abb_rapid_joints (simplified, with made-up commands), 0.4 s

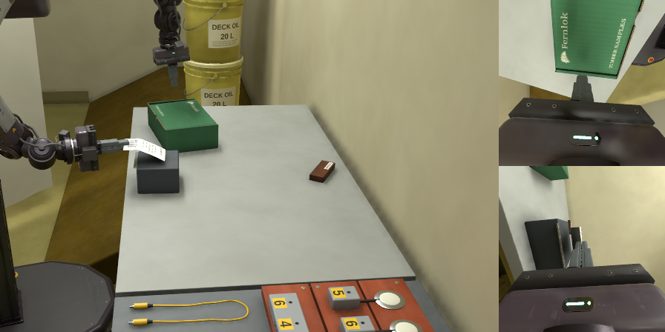R joints -40 32 -38 85 65 35 -45, 270 -284 120, 100 0 0, 0 0 100, 0. L joints 80 25 -109 81 -63 -9 56, 512 115 146, 8 0 -100, -100 0 -8, 0. Torso joints 903. Base. Camera 17 -1797 776, 34 84 -43, 93 -36 3
T_ROB_R: MoveAbsJ [-40.4,32.4,-37.8,84.9,65.4,35.5,-44.6], v10, fine, tool0;
T_ROB_R: g_MoveTo 0.0;
T_ROB_L: MoveAbsJ [80.2,24.6,-109.3,80.8,-63.0,-9.2,56.2], v10, fine, tool0;
T_ROB_L: g_MoveTo 0.0;
Set_torso [902.6];
Set_base [0.0,0.0,0.0];

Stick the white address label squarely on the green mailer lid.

T_ROB_R: MoveAbsJ [-43.7,36.7,-38.0,92.7,66.2,32.8,-47.0], v80, fine, tool0;
T_ROB_L: MoveAbsJ [80.2,24.6,-109.3,80.6,-63.0,-9.1,56.0], v10, fine, tool0;
